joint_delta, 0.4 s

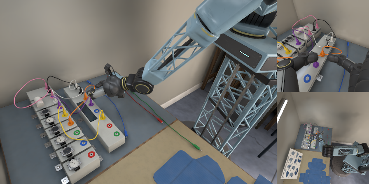R joints -47 70 -35 112 54 -33 110, 792 17 131, 73 -50 -46, -57 -82 -1, 23, tips 0 -24 158, 30 125 157, 0 22 160, -30 116 164. Torso joints 694. Base. Camera 756 662 612, -22 -76 -61, -97 21 9

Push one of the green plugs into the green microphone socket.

R515491508561365459510501t500499500i500499500m500500499r500508493 B500500500
